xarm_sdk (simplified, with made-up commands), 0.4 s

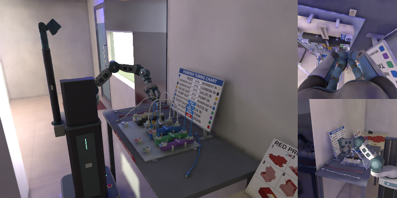R -141 -590 154, -64 -9 -77, -39 -82 42, 3, tips 0 -8 160, 11 0 160, 0 14 158, -14 0 158. Base. Camera -1654 121 728, 87 -37 -32, -40 -92 -2
arm.set_servo_cartesian([-141.1, -590.0, 154.1, 151.1, 28.9, -40.6])
arm.set_gripper_position(14)
arm.move_thumb(0.0, -7.8, 159.7)
arm.move_index(11.0, 0.0, 159.7)
arm.move_middle(0.0, 13.8, 157.8)
arm.move_ring(-13.9, 0.0, 157.7)
base.move(0.0, 0.0, 0.0)

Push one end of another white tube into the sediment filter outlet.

arm.set_servo_cartesian([-142.5, -591.9, 143.2, 152.9, 30.3, -39.8])
arm.set_gripper_position(0)
arm.move_thumb(0.0, 3.1, 154.2)
arm.move_index(-2.3, 0.0, 152.6)
arm.move_middle(0.0, 5.3, 153.7)
arm.move_ring(-5.3, 0.0, 153.7)
